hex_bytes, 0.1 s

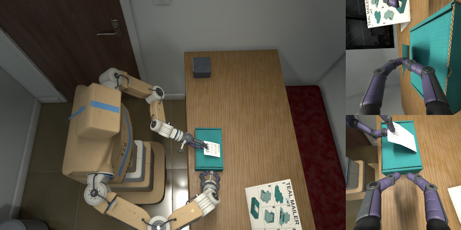R 160 1349 243, 12 76 64, 99 -2 -17, 13, tips 0 -15 146, 0 14 147. L 140 1353 385, 89 35 -30, -36 93 1, 0, tips 0 4 145, 0 -6 146. Base. Camera 1501, -2 92 39, 100 3 0

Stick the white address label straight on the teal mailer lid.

84581B8668117FA7E2E618008008008008008007F58508057568017C1FFC800800800800800800800800800
